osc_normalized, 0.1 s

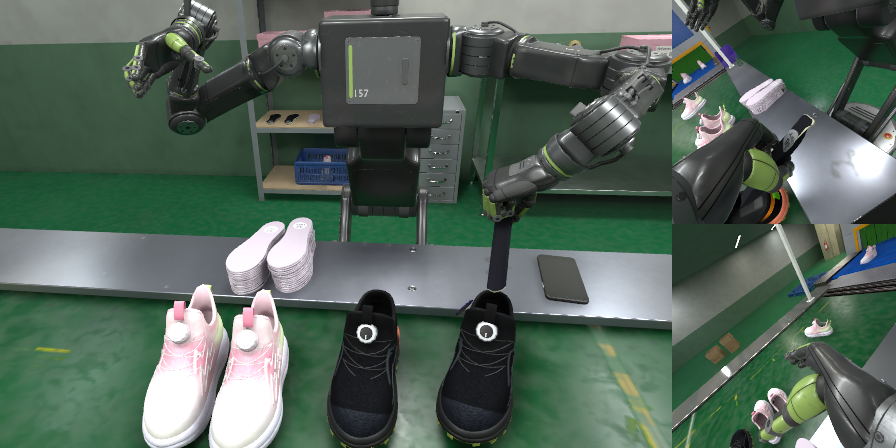R 395 -346 395, 72 56 -41, 60 -80 -5, 96, tips 15 -12 123, 21 106 124, 4 106 125, -13 107 122, -28 104 102. L 434 222 151, -18 3 -98, 24 97 -2, 0, tips 17 -40 122, 17 -53 123, 6 -46 63, -10 -41 58, -22 -41 53. Camera 1147 40 513, -88 -13 -46, -13 99 -3

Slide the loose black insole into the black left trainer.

[0.000, 0.000, 0.000, 0.000, 0.000, 0.000, -1.00, 0.000, 0.000, 0.000, 0.000, 0.000, 0.000, 0.000, 0.000, 0.000, 0.000, 0.000, 0.000, 0.000, 0.000, 0.000, 0.000, 0.000, 0.000, 0.000, 0.000, 0.000, 1.00, -0.002, 0.016, 0.008, -0.004, -0.018, 0.010, 0.000, 0.000, 0.000, 0.000, -0.004, -0.009, 0.000, 0.000, 0.000]
